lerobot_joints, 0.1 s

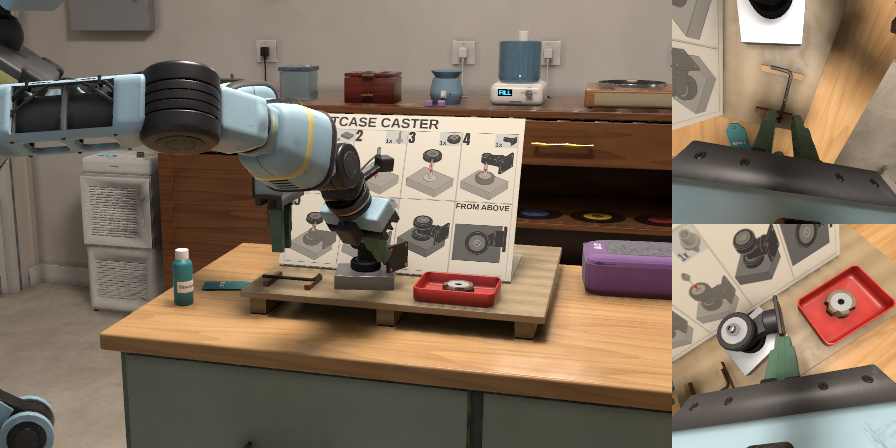R joints 134 24 -120 73 -82 29 12, 728 -101 771, 50 39 -77, 62 -78 0, 0. L joints 121 6 -89 71 86 -89 35, 577 -8 775, 0 -1 -100, -50 -87 1, 22. Torso joints 275. Base. Camera 338 -1491 1154, 21 95 -23, 98 -22 -1
{"right_j1.pos": 133.6, "right_j2.pos": 23.8, "right_j3.pos": -119.8, "right_j4.pos": 73.5, "right_j5.pos": -82.2, "right_j6.pos": 28.5, "right_j7.pos": 11.6, "right_grip.pos": 0, "left_j1.pos": 121.3, "left_j2.pos": 6.5, "left_j3.pos": -88.9, "left_j4.pos": 71.3, "left_j5.pos": 86.3, "left_j6.pos": -88.6, "left_j7.pos": 35.0, "left_grip.pos": 20, "t1.pos": 274.9, "forward.pos": 0.0, "left.pos": 0.0, "turn_left.pos": 0.0}

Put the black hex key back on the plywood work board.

{"right_j1.pos": 133.6, "right_j2.pos": 23.7, "right_j3.pos": -119.8, "right_j4.pos": 73.4, "right_j5.pos": -82.4, "right_j6.pos": 28.4, "right_j7.pos": 11.8, "right_grip.pos": 0, "left_j1.pos": 122.1, "left_j2.pos": 6.4, "left_j3.pos": -88.2, "left_j4.pos": 71.2, "left_j5.pos": 86.9, "left_j6.pos": -89.7, "left_j7.pos": 35.0, "left_grip.pos": 20, "t1.pos": 274.8, "forward.pos": 0.0, "left.pos": 0.0, "turn_left.pos": 0.0}
